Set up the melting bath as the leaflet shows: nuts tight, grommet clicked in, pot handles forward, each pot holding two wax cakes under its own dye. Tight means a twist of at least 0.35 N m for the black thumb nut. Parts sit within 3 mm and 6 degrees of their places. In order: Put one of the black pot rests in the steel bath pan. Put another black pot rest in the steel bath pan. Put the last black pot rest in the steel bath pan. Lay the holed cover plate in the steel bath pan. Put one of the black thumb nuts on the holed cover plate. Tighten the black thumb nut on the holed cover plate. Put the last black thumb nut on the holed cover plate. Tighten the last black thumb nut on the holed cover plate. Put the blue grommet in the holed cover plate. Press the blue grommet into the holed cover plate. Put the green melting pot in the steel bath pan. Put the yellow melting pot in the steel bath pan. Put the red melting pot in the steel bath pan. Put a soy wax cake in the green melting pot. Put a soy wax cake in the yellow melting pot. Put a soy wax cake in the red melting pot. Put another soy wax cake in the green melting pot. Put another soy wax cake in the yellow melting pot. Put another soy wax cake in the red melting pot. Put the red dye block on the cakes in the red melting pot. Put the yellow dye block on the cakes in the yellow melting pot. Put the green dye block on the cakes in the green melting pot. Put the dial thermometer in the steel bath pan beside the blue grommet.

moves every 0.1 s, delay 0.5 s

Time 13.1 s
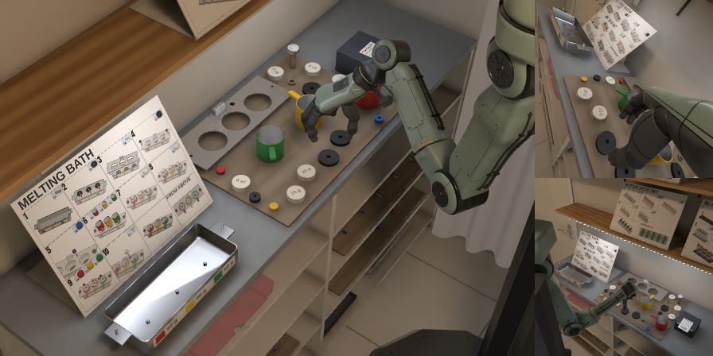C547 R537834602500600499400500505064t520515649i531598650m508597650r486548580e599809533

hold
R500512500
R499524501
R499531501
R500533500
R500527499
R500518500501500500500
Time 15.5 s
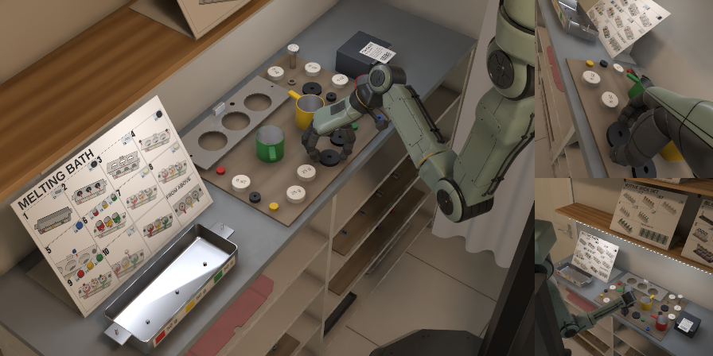C547 R536851602500600500400500505048t519520649i531587650m508587650r486548579e601810529

R483465479
R476473472r500501497
R471481467
R468488464r500501497
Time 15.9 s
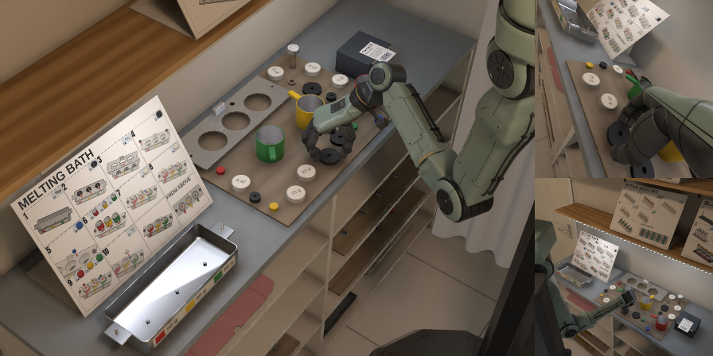C547 R536848602500600500400500505047t519522649i531588650m508587650r486548574e601810529

R467493461
R466497460
R465499460m500495498r500501499
R465500460
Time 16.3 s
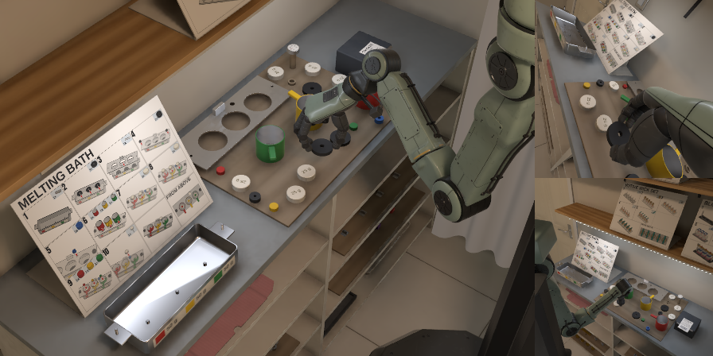C547 R529833594500600501400500505046t519521649i531587650m508586650r486549571e599810528

R465500460
R465500460
R465500460
R465500460
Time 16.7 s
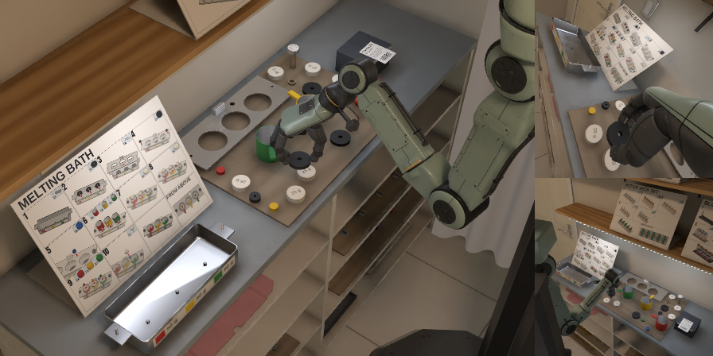C547 R514830577501600500400501505046t519521649i531587650m508586650r486550568e597810525

R465500460
R465500460
R465501461
R465502461
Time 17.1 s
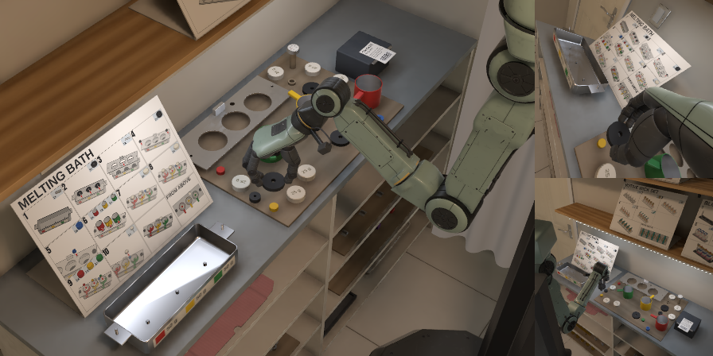C547 R498830560501600500400501505046t519521649i531587650m508586650r486551568e593810522

R466504462
R467506463
R473510469
R481514479
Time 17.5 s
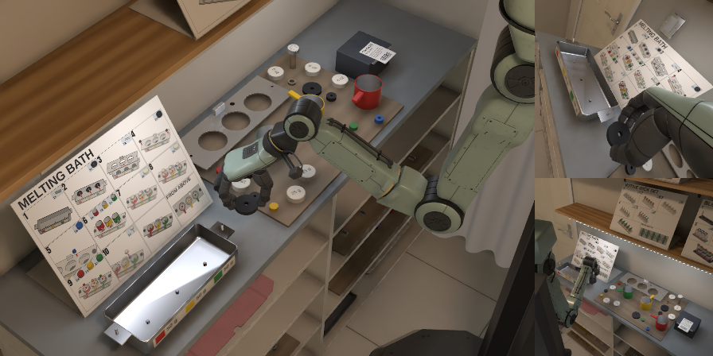C547 R482830542501600500400501505046t519521649i531587650m508586650r486551568e586808521

R489512489
R496506496
hold
R501500501
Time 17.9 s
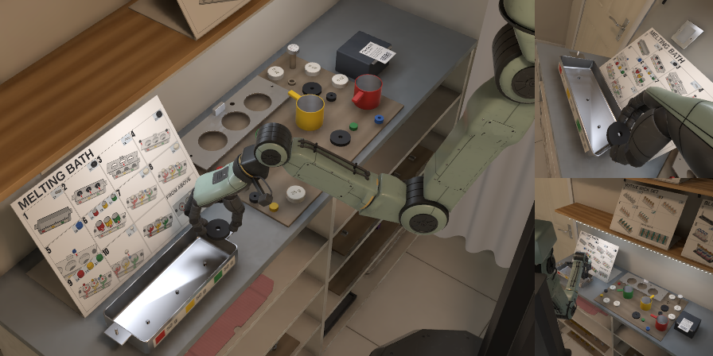C547 R467831526501600500400501505046t519521649i531587650m508586650r486551568e576806518

hold
hold
hold
hold
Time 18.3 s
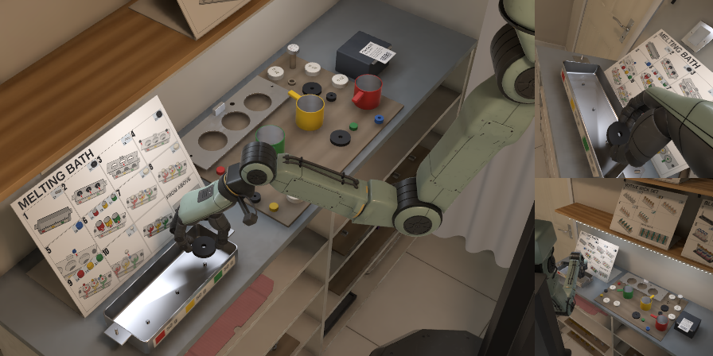C547 R461836519500600500400500505046t520521649i531587650m508586650r486551568e573805516

R499512501
R498525502
R498531502
R499528501
R500521500
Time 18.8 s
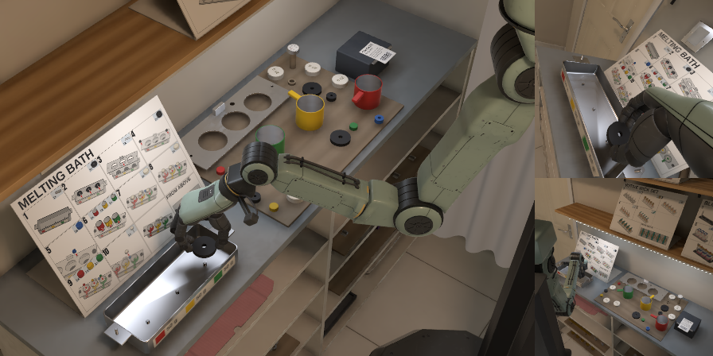C547 R461836519500600500400500505046t520521649i531587650m508586650r486551568e573805516

R501514500
R501507500
hold
R500501500
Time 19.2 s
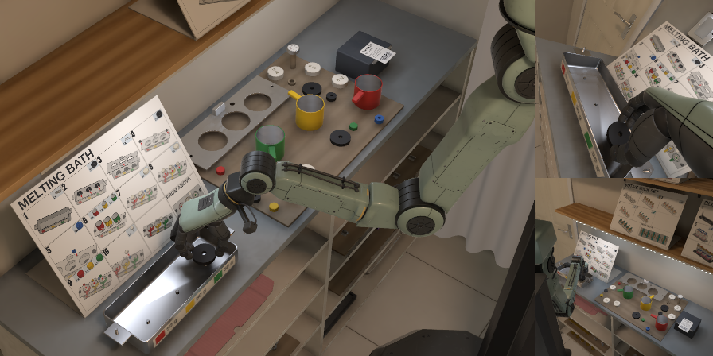C547 R460845520500600500400500505046t520521649i531587650m508586650r486551568e574805516

Rt499511498i500496499
Rt500508499i500497500m500496499
Rt500503500i500499500m500499500
R500500500t500499500i499500500m500501500
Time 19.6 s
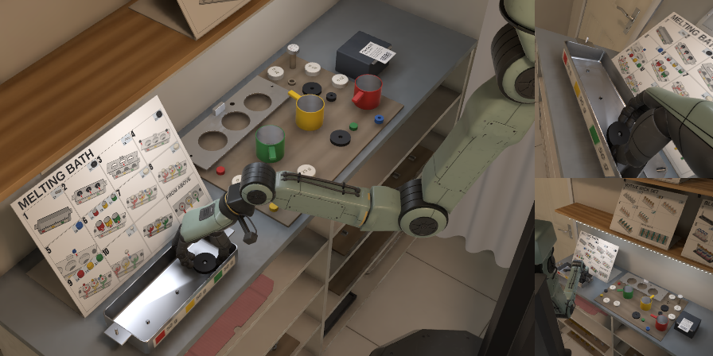C547 R461851520500600500400500505046t520521649i531587650m508586649r486551568e576806516

R500499500i500501500
R500498500t500499500m500501500
R500493500t500499500i500501500m500501500
R500487500t500497500i500503500m500503500
R500480500i500505500m500505500r500499502
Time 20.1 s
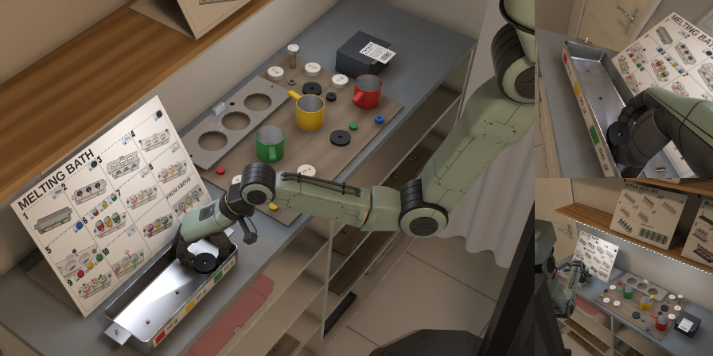C547 R461851520500600500400500505048t519520649i531587650m508587650r486551568e576806516

R500476500t500499500m500505500r500499506
R499478500t500501500r500497508
R499483500r500498508
R499491500r500499506
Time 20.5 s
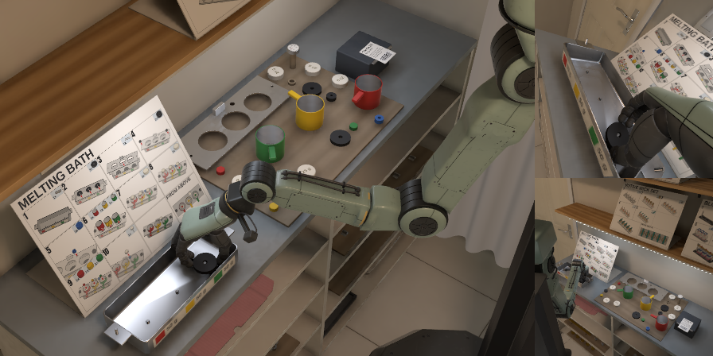C547 R461849520500600500400500505050t519519649i531588650m508588650r486551568e576806516

hold
Rr500500502
hold
Rr500500501
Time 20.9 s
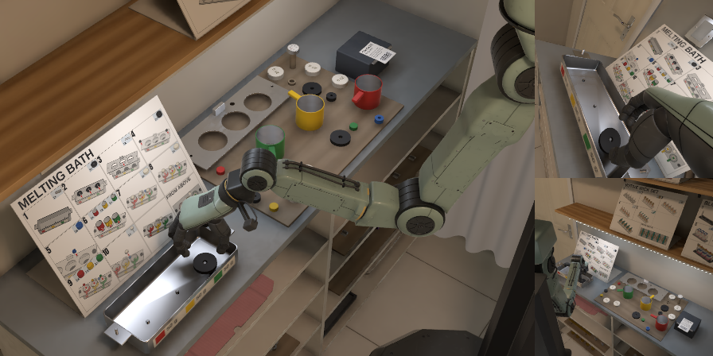C547 R461840520500600500400500505057t519518649i531593650m508593650r486549574e574805516

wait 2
R506491507500502500500t500497500i500504500m500503500
R512483514500505500500m500504500
R520483524500508500500t500497500i500504500
R526487532500511500500
R530492536500513500500
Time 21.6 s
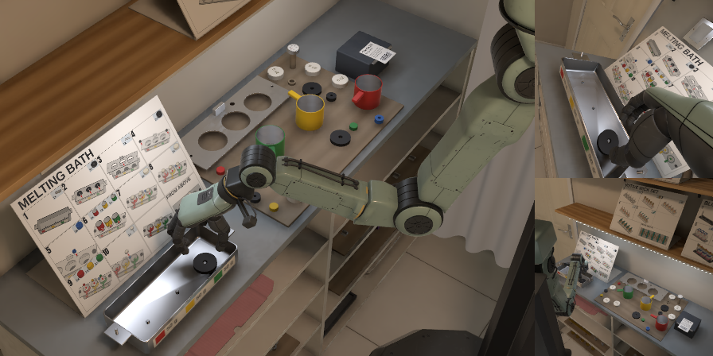C547 R460839520500600500400500505056t519518649i531593650m508594650r486548580e573805516

R531496538500513499500
R531499539500513499500
R532500540500514499500
R533500541501514499500
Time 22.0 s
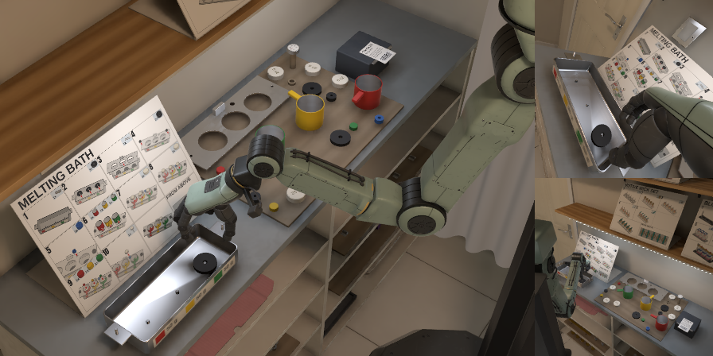C547 R465833526500600500401500512062t519516649i531597650m508597650r486549580e576806517

R532500540501514499500
R532501540500514499500
R533501541500514499500
R533500541501514500500
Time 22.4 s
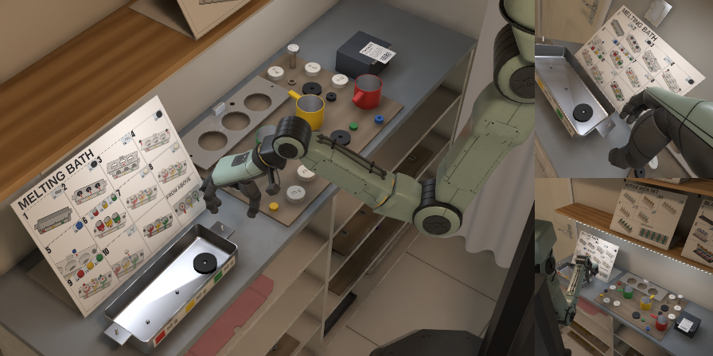C547 R479831542499600499405499531063t519515649i531598650m508597650r486549580e586809519

R533500540501514499500
R532500540501514499500
R532501540501514499500
R533501541501514499500
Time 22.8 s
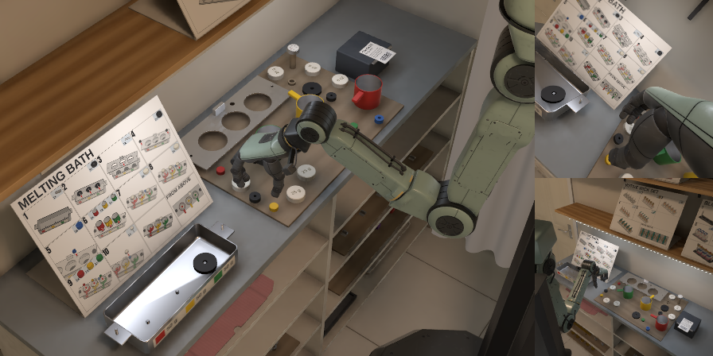C547 R494831559500600499414500551063t519515649i531598650m508597650r486549580e594810519

R533500541501514499500
R533500541501514500500
R532500540500514500500
R532501540500514499500
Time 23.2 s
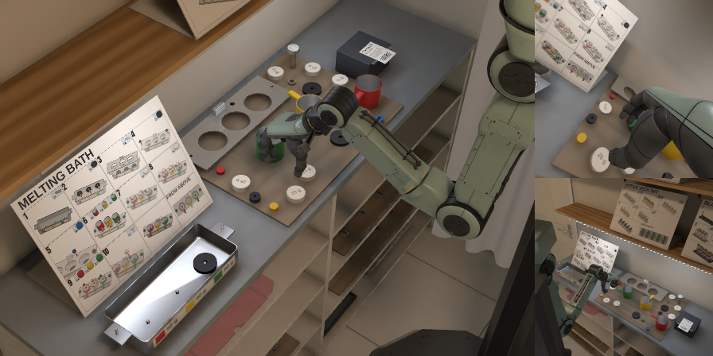C547 R509831577499600499426500568063t519515649i531598650m508597650r486549580e600811519

R532501540501514499500
R531502539501514499500
R529504537501513499500
R523506529501510499500
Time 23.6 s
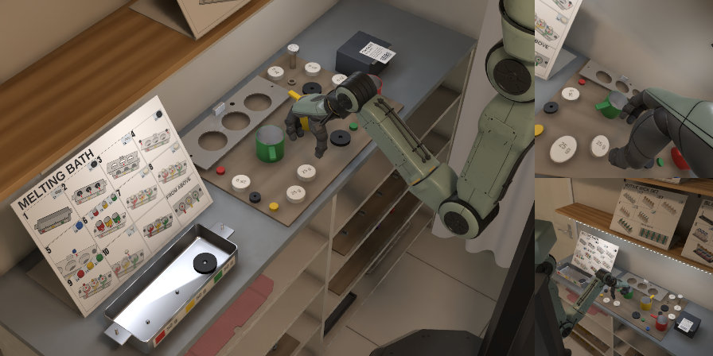C547 R523831594499600500442500581063t519515649i531598650m508597650r486549580e602811519

R516507520501507499500
R508505510
R502502503
hold
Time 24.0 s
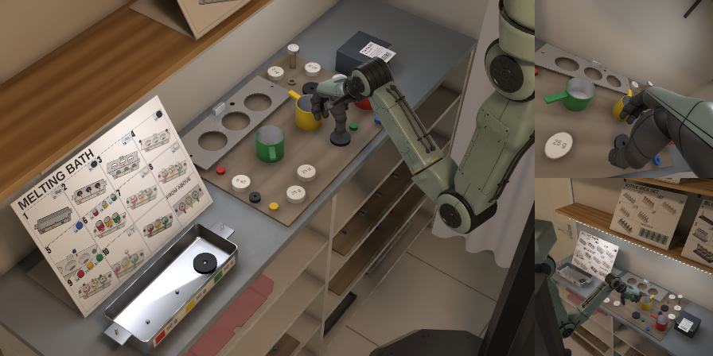C547 R538831611499600499460501592063t519515649i531598650m508597650r486549580e601810523

hold
hold
hold
hold
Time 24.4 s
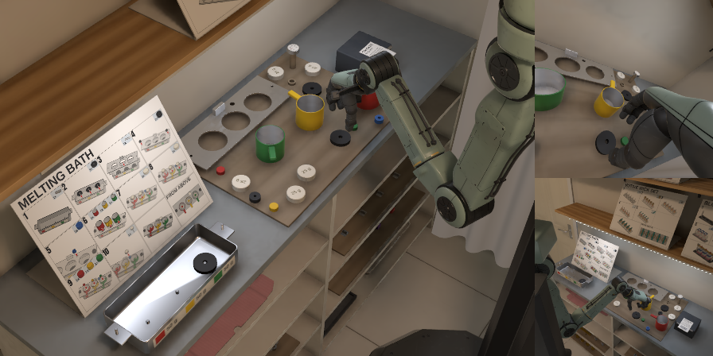C547 R545834620500600500470500596063t519515649i531598650m508597650r486549580e600810525

R499512499
R499524499
R499531499
R500533500
R500527500
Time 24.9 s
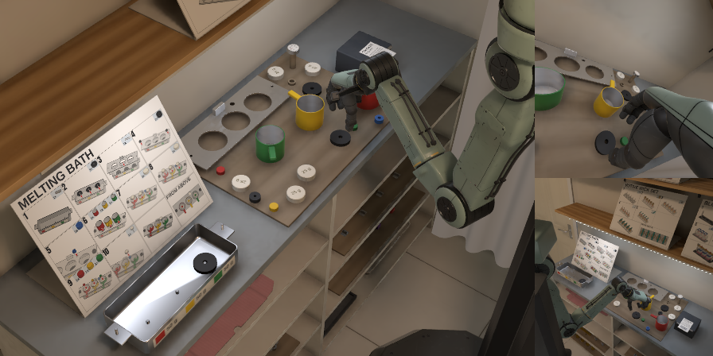C547 R545834620500600500470500596063t519515649i531598650m508597650r486549580e600810525

R500518500
R500509500
hold
hold
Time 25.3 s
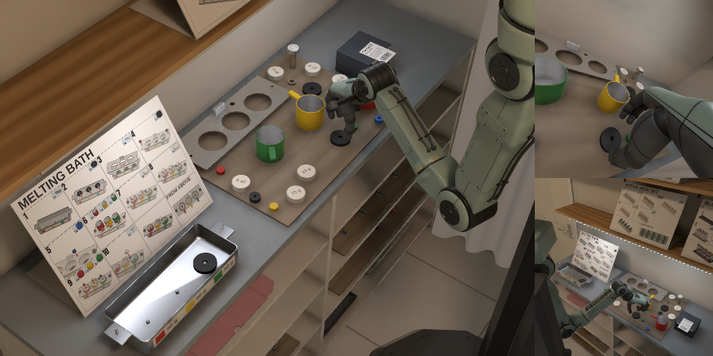C547 R545843620500600500470500596063t519515649i531598650m508598650r486549580e602810523

Rt500504500i500496500m500497500
Rt500508500i500493500m500493500
Rt500511500i500489500m500490500
Rt500512500i500488500m500489500
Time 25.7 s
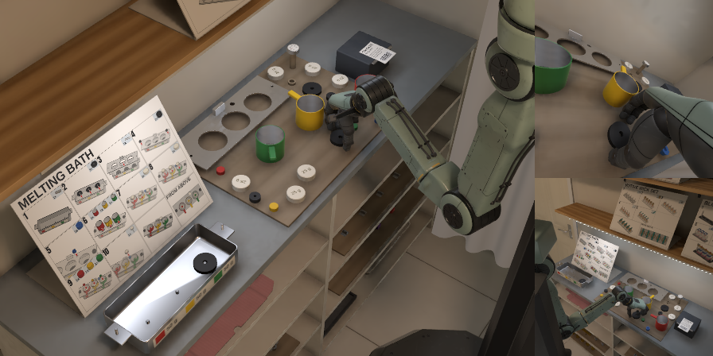C547 R545851620500600500470500596063t519515649i531597650m508597650r486549580e603811521

Rt500511500i500489500m500490500
Rt500500499i500499500m500499500
Rt501504499i499499499m500500499r500500499
Rt501509498i499498499m500499499r500500497
Rt501513498i499497499m500497498r500500496
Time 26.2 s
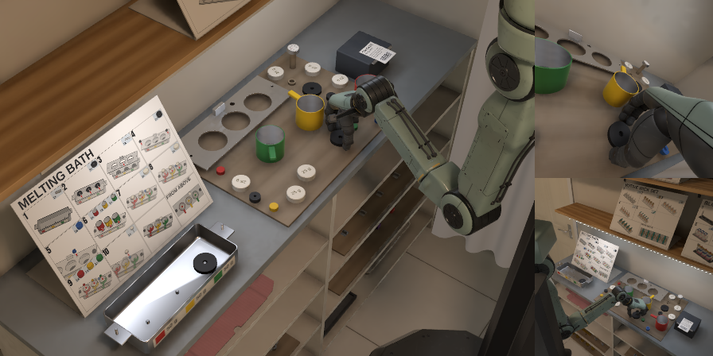C547 R545851620500600500470500596054t519518649i531592650m508591650r486549580e603811521

Rt501512499m500496499
R500495500i499495499m500495499r500500497
R499483499t501511499r500500497
R496470495m500494499r500500497
